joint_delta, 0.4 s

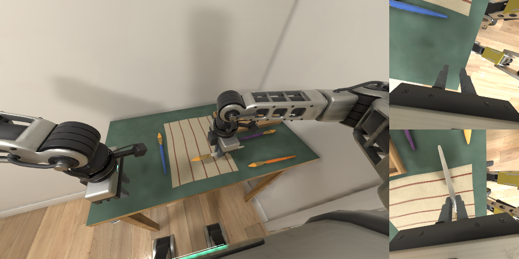R joints 74 47 -89 123 -105 87 -18, 348 -155 64, 0 -1 -100, -100 -7 0, 11. L joints 111 42 -127 138 -96 64 6, 280 153 87, 0 0 -100, -100 -6 0, 28. Torso joints 399. Base. Head -12 48. Camera 117 -16 471, 65 -14 -74, -21 -98 0

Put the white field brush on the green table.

R506388485476494511592489 L501500501500502501500500 B500500500
